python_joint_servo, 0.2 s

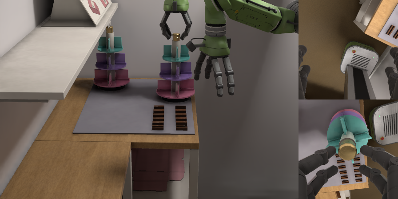R joints -7 -18 88 42 123 144 -37, 494 -146 267, 0 0 -100, -97 23 0, 37, tips 19 -26 147, 18 27 147, -18 26 147, -18 -26 146. L joints 17 -30 80 62 121 146 -148, 431 301 232, 0 0 -100, 30 -95 0, 126, tips 18 74 147, 18 -74 147, -18 -74 147, -18 74 147. Torso joints 842. Base. Camera 694 1625 721, -5 -93 -37, -100 6 -1
right.servo_j([-0.124, -0.320, 1.529, 0.732, 2.139, 2.521, -0.650])
right.gripper.move(0.037)
right.move_thumb(0.019, -0.026, 0.147)
right.move_index(0.018, 0.027, 0.147)
right.move_middle(-0.018, 0.026, 0.147)
right.move_ring(-0.018, -0.026, 0.146)
left.servo_j([0.289, -0.528, 1.403, 1.079, 2.116, 2.556, -2.581])
left.gripper.move(0.126)
left.move_thumb(0.018, 0.074, 0.147)
left.move_index(0.018, -0.074, 0.147)
left.move_middle(-0.018, -0.074, 0.147)
left.move_ring(-0.018, 0.074, 0.147)
torso.move(0.842)
base.move(0.000, 0.000, 0.000)

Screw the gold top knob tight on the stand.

right.servo_j([-0.126, -0.367, 1.557, 0.758, 2.127, 2.537, -1.176])
right.move_thumb(0.019, -0.027, 0.146)
left.servo_j([0.289, -0.529, 1.410, 1.076, 2.112, 2.561, -2.585])
torso.move(0.841)
